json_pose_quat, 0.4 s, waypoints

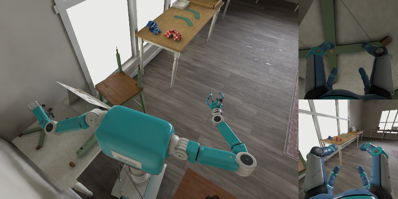R 501 -398 380, 97 26 0, 18 -68 -71, 73, tips 0 -43 123, 43 0 123, 0 43 123, -43 0 123. L -15 820 72, 1 0 -100, 99 -17 1, 87, tips 0 51 123, 50 0 123, 0 -50 123, -51 0 123. Base. Camera -384 -238 1302, 58 22 -78, 37 -93 1
{"right": {"position": [0.501, -0.398, 0.380], "rotation": [0.354, -0.683, 0.182, -0.612], "gripper": 0.073, "thumb": [0.000, -0.043, 0.123], "index": [0.043, 0.000, 0.123], "middle": [0.000, 0.043, 0.123], "ring": [-0.043, 0.000, 0.123]}, "left": {"position": [-0.015, 0.820, 0.072], "rotation": [0.004, 0.766, 0.643, 0.001], "gripper": 0.087, "thumb": [0.000, 0.051, 0.123], "index": [0.050, 0.000, 0.123], "middle": [0.000, -0.050, 0.123], "ring": [-0.051, 0.000, 0.123]}, "base": [0.000, 0.000, 0.000]}

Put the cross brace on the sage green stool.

{"left": {"position": [-0.050, 0.845, 0.056], "rotation": [-0.004, 0.759, 0.651, -0.001], "gripper": 0.116, "thumb": [0.000, 0.064, 0.123], "index": [0.064, 0.000, 0.123], "middle": [0.000, -0.064, 0.123], "ring": [-0.064, 0.000, 0.123]}}
